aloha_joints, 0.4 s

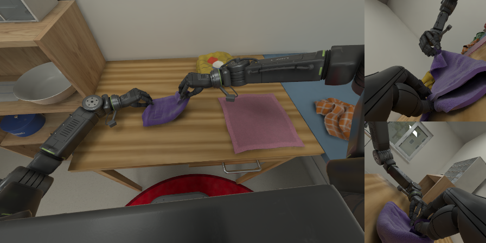R joints 103 46 -126 103 14 31 66, 480 -45 877, 5 57 -82, 6 82 57, 0, tips 14 33 105, 19 43 106, 2 40 105, -11 38 102, -24 39 92. L joints 29 41 -38 90 127 -46 -81, 523 91 799, 21 -68 -70, -20 67 -72, 0, tips 14 -31 106, 20 -46 106, 4 -42 107, -11 -39 102, -23 -40 92. Torso joints 604. Base. Head -6 57. Camera 123 -7 1264, 54 -5 -84, -10 -100 0
[0.508, 0.711, -0.667, 1.570, 2.210, -0.801, -1.406, 0.00, 0.014, -0.031, 0.106, 0.020, -0.046, 0.106, 0.004, -0.042, 0.107, -0.011, -0.039, 0.102, -0.023, -0.040, 0.092, 1.798, 0.805, -2.199, 1.800, 0.243, 0.538, 1.154, 0.00, 0.014, 0.033, 0.105, 0.019, 0.043, 0.106, 0.002, 0.040, 0.105, -0.011, 0.038, 0.102, -0.024, 0.039, 0.092, 0.604, 0.000, 0.000, 0.000, -0.100, 1.000]

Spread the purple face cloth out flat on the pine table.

[0.515, 0.747, -0.663, 1.625, 2.202, -0.766, -1.351, 0.00, 0.016, -0.061, 0.092, 0.016, -0.029, 0.099, 0.004, -0.032, 0.101, -0.011, -0.038, 0.102, -0.023, -0.040, 0.092, 1.810, 0.812, -2.202, 1.808, 0.243, 0.532, 1.164, 0.00, 0.016, 0.058, 0.093, 0.016, 0.027, 0.099, 0.004, 0.033, 0.101, -0.011, 0.038, 0.103, -0.024, 0.039, 0.092, 0.604, 0.000, 0.000, 0.000, -0.100, 0.998]
